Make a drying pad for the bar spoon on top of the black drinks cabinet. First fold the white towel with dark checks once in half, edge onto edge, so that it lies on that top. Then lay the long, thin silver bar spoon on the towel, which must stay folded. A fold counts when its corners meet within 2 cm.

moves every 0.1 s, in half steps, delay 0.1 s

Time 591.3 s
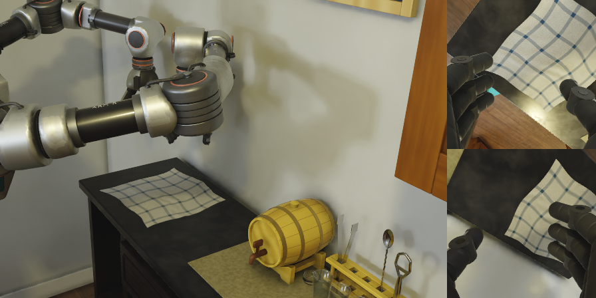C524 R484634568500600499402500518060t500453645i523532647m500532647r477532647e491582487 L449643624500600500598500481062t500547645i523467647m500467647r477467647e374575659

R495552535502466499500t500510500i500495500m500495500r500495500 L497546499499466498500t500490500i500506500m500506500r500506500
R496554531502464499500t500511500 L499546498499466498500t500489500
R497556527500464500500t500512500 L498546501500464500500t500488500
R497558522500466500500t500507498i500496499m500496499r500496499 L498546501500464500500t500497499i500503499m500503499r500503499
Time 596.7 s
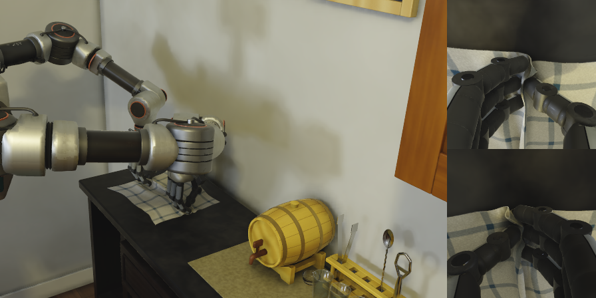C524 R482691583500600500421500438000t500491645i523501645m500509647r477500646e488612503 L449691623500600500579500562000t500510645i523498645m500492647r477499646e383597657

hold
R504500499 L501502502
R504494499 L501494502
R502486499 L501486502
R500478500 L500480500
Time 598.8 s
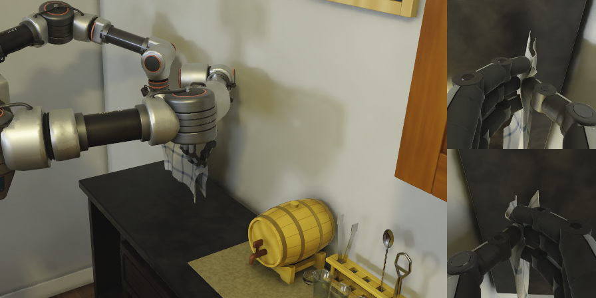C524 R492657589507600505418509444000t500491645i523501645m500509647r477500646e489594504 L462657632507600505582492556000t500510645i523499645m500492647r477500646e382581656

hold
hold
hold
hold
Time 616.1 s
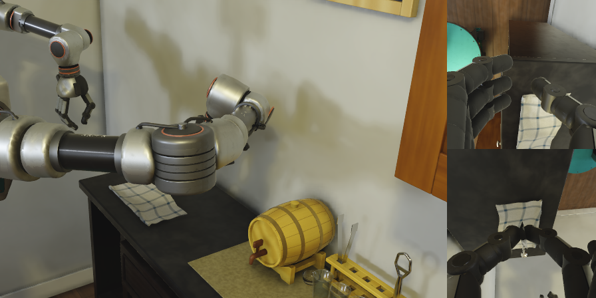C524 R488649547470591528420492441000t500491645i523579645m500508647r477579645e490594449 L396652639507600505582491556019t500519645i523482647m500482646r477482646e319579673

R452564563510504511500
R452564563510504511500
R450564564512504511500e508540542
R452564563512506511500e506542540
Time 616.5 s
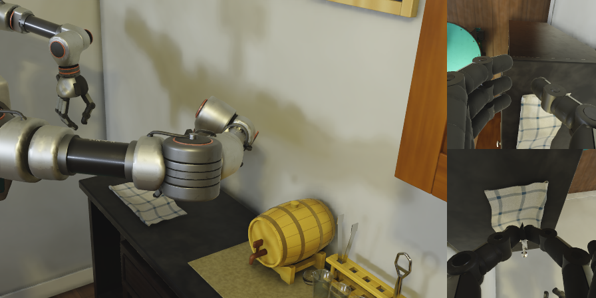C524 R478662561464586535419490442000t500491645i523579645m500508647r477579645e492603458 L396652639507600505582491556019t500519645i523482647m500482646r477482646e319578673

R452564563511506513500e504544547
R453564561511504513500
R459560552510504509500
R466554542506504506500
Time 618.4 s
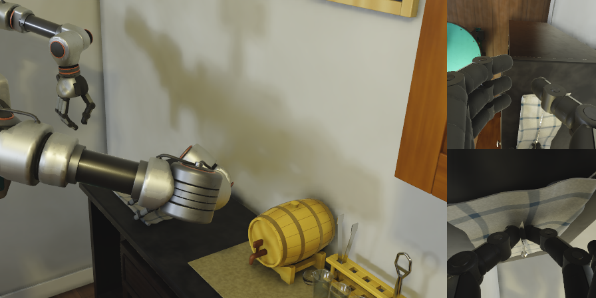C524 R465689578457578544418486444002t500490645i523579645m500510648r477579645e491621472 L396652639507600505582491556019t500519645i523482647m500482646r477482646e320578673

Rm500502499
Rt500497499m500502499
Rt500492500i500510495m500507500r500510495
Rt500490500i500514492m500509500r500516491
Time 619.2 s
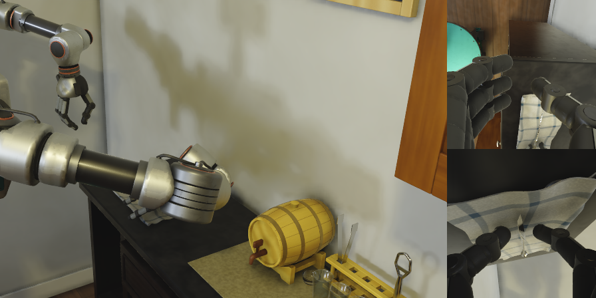C524 R465689578457578544418486444023t500479645i523599632m500520647r477599632e491621472 L396652639507600505582491556019t500519645i523482647m500482646r477482646e320578673

R501490497i500503497
R502470495i500502498r500501499
R505450490r500501499
R506434481499500496500i500504497
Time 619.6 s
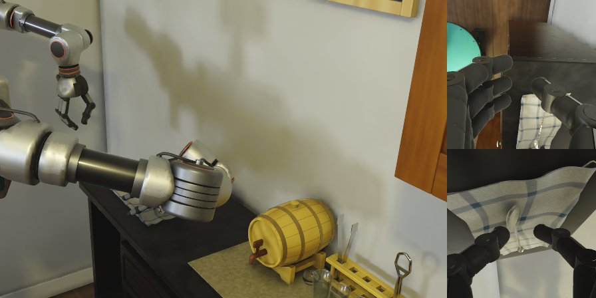C524 R466683577457578544418486444024t500479645i523600632m500520647r477602630e492618470 L396652639507600505582491556019t500519645i523482647m500482646r477482646e320578673

R507424470494498489500
R506420458490498482500i500502498
R506420451486498477500e503414473 Le499500498
R507420447485498476500
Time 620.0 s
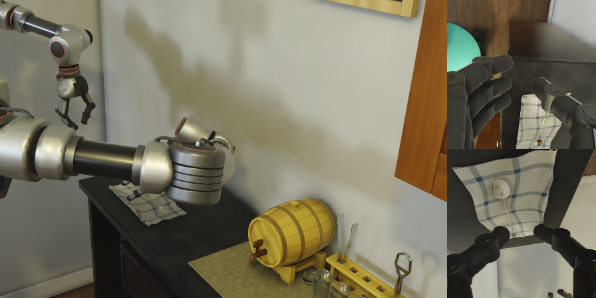C524 R467666568467586539417493445024t500479645i523603629m500520647r477602629e493603464 L396652639507600505582491556019t500519645i523482647m500482646r477482646e319578673

R504430452486498477500
R503446461487498481500
R502466476492498488500
R503486490
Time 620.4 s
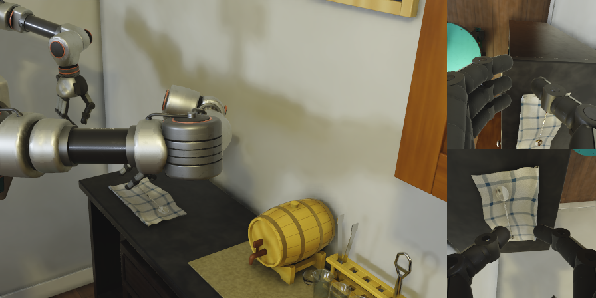C524 R468654560479592532417500444024t500479645i523603629m500520647r477602629e492591460 L396652638507600505582491556019t500519645i523482647m500482646r477482646e319578673

R501498497497500499500
hold
hold
hold
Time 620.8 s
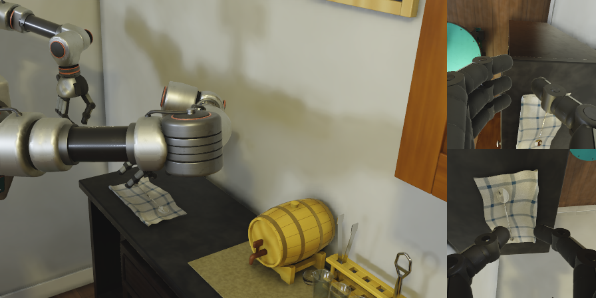C524 R468654560479593531417500444024t500479645i523603629m500520647r477602629e492591460 L396652639507600505582491556019t500519645i523482647m500482646r477482646e319578673

hold
hold
hold
hold
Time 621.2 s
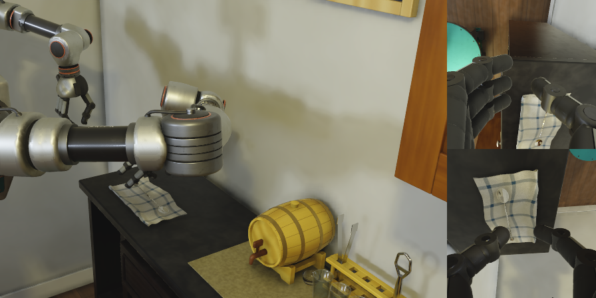C524 R468654559479593531417500444024t500479645i523603629m500520647r477602629e492591460 L396652639507600505582491556019t500519645i523482647m500482646r477482646e319578673

hold
hold
hold
hold
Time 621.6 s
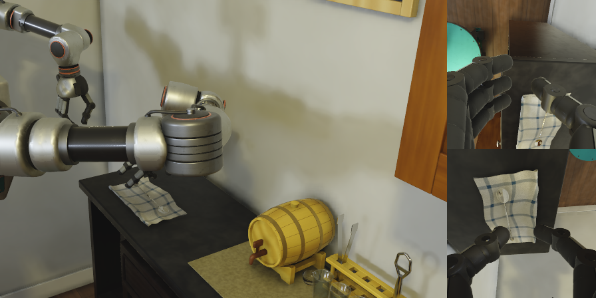C524 R468654560479593531417500444024t500479645i523603629m500520647r477602629e492591460 L396652639507600505582491556019t500519645i523482647m500482646r477482646e319578673

done
